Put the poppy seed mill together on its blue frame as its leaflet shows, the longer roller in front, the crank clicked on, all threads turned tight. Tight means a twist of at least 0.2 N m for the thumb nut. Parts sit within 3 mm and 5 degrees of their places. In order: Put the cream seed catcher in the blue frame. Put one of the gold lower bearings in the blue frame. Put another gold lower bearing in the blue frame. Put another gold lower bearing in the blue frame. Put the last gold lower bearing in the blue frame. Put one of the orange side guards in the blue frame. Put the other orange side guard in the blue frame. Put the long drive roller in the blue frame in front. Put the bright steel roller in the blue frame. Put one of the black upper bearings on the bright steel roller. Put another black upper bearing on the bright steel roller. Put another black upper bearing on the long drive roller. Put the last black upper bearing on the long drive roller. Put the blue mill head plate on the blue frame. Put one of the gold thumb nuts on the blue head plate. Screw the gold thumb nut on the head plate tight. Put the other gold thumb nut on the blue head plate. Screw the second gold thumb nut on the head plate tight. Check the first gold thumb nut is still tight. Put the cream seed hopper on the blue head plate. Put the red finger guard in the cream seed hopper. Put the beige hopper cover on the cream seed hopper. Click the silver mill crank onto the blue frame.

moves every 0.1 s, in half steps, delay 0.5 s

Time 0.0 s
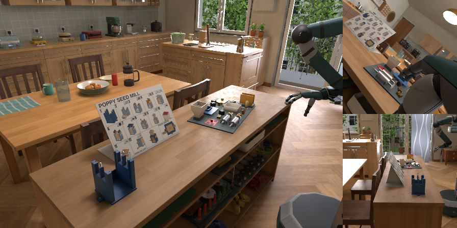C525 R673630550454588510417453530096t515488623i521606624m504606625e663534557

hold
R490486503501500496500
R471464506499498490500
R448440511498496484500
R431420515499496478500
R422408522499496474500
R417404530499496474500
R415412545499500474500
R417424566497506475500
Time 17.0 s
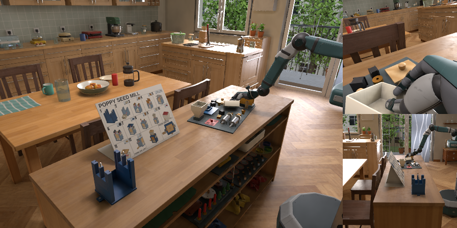C525 R607658640425566495493500600004t518532625i516557624m507544574e680547589

Rt498506500i500495500
Rt499506499i500494499
Rt499505500
Rt500507498i501493498
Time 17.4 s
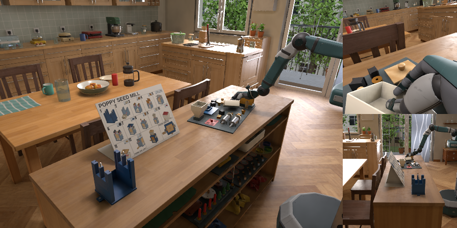C525 R607658640425566495494500600004t517532625i516558625m507544574e680547589

Rt502517493i503483493m500500497
Rt503526488i505474487
Ri504474487m500500497
Rm500500497
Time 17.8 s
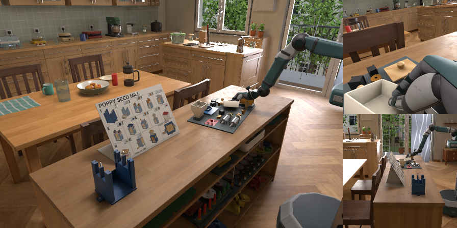C525 R608659640425566495494500600000t515540624i516553626m507544574e680547589

R501492496m500500497
R501466496t505522490i504478489m500500497
R495442489t504514494i502486494m500500497
R482436467500494500500t503506497i502494497m500500497
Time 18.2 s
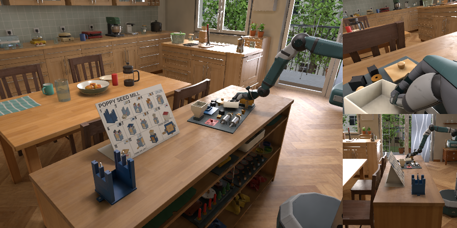C525 R607659640425566495493500600000t514543624i518550625m507544571e680548589

R469448442500488500500t502501499i501499500m500500497
R458474418500484500500t502501499i501499500
R452494405500482500500t501501499m500500501
R450500401500482502500m500500503
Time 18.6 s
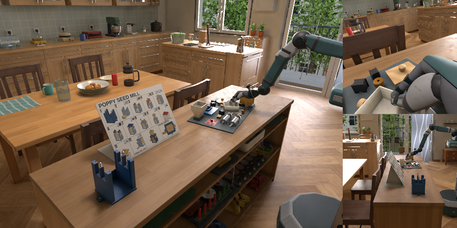C525 R607654639425566495493500600000t512542624i517550625m507544567e680544588

R448500400500482502500m500500503
R449500398500480500500m500500502
R449500398500480500500
R451500399498482502500m500500501
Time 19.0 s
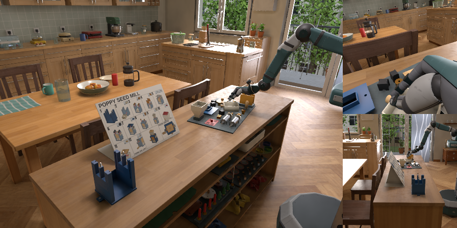C525 R600646625426566488484500599000t514540623i518552626m507544564e678535582

R451500399498482502500
R450500401500482500500t501503499
R450500401500480500500
R451500399500482500500i500498499
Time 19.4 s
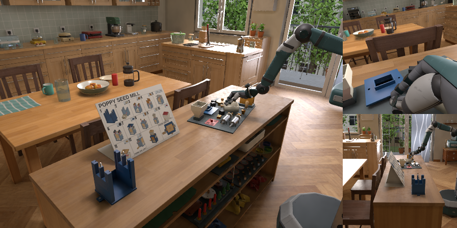C525 R590646604428566478470500595000t514540623i518551626m507544567e672534572

R451498399500482500500
R451500399500482500500
R450500401500482502500
R450500401498484502500
